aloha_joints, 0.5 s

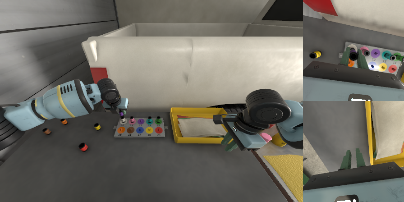R joints 95 66 -64 128 87 -100 -30, 393 -296 128, -1 0 -100, 100 0 -1, 15. L joints 109 35 -85 93 68 -80 56, 605 172 91, 31 -1 -95, -4 -100 0, 22. Torso joints 401. Base. Head 0 40. Camera 201 0 515, 77 0 -64, 0 -100 0
[1.896, 0.611, -1.486, 1.624, 1.187, -1.400, 0.985, 0.20, 1.665, 1.150, -1.120, 2.242, 1.522, -1.745, -0.518, 0.14, 0.401, 0.000, 0.000, 0.000, -0.001, 0.697]

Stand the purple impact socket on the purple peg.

[1.879, 0.384, -1.490, 1.512, 1.159, -1.385, 0.945, 0.13, 1.668, 1.148, -1.119, 2.244, 1.524, -1.747, -0.514, 0.14, 0.400, 0.000, 0.000, 0.000, -0.003, 0.697]
